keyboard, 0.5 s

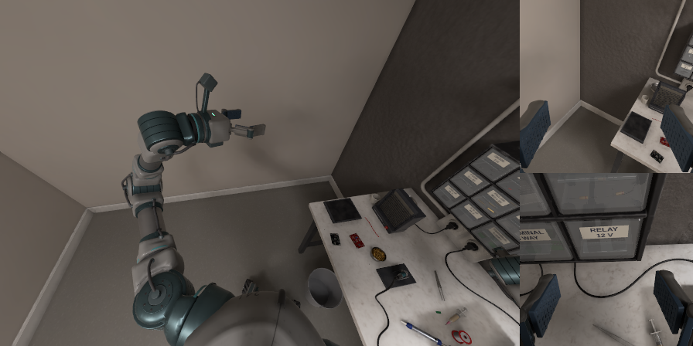R 812 612 125, 81 57 16, 18 2 -98, 84. L -23 262 405, 77 26 58, 61 -7 -79, 96. Base. Camera 906, 0 76 65, 100 0 0

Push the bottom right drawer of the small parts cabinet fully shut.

R> a29 r45 s6 l2
